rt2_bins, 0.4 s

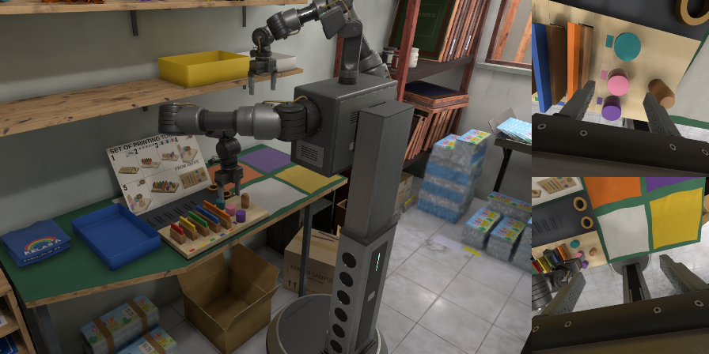R 456 6 490, 0 0 -100, 0 -100 0, 110. L 375 258 112, 0 0 -100, 2 -100 0, 72. Base. Camera -699 1100 895, 64 -62 -46, -69 -72 2

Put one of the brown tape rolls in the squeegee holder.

0 128 128 128 128 128 128 0 170 110 127 129 126 130 88 128 128 128
